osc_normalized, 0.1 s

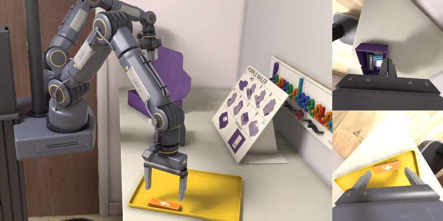R 250 -641 909, 0 0 -100, -64 77 0, 97. L 556 304 1038, 4 -26 -97, 98 20 -1, 2. Base. Camera -141 -1544 1518, 37 86 -35, 93 -38 4

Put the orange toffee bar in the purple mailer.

[-0.004, 0.001, -0.014, 0.000, 0.002, 0.093, -0.77, 0.000, 0.000, 0.000, 0.000, 0.000, 0.000, 0.95, 0.000, 0.000, 0.000]
